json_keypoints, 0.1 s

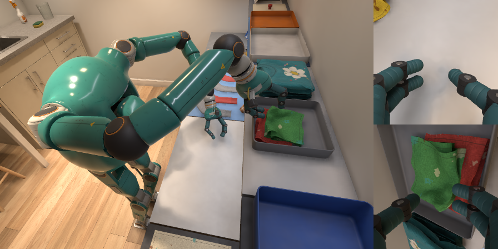R 637 -59 457, 57 14 -81, -82 0 -57, 40, tips 0 -29 145, 12 28 146, -12 28 146. L 470 170 53, 32 -60 -73, -88 -47 0, 31, tips 0 25 146, 12 -23 146, -12 -23 147. Base. Camera 526 -557 877, -20 67 -71, 97 22 -7
{"right": {"points": [569.2, -76.2, 554.3, 661.6, -58.9, 474.1, 612.6, -58.9, 439.9], "thumb": [0.0, -28.7, 145.4], "index": [11.5, 28.2, 146.1], "middle": [-11.5, 28.2, 146.3]}, "left": {"points": [431.0, 242.5, 140.7, 447.5, 158.0, 53.3, 492.3, 182.2, 53.2], "thumb": [0.0, 24.7, 145.8], "index": [11.5, -23.5, 146.5], "middle": [-11.5, -23.3, 146.5]}, "base": [0.0, 0.0, 0.000]}

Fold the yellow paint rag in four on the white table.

{"right": {"points": [566.0, -75.6, 554.4, 659.1, -58.6, 474.8, 610.4, -58.6, 440.2], "thumb": [0.0, -28.5, 145.5], "index": [11.5, 29.0, 146.0], "middle": [-11.5, 28.3, 146.3]}, "left": {"points": [431.2, 242.7, 140.7, 447.7, 158.2, 53.3, 492.5, 182.4, 53.2], "thumb": [0.0, 24.9, 145.8], "index": [11.5, -23.6, 146.4], "middle": [-11.5, -23.9, 146.6]}, "base": [0.0, 0.1, 0.000]}
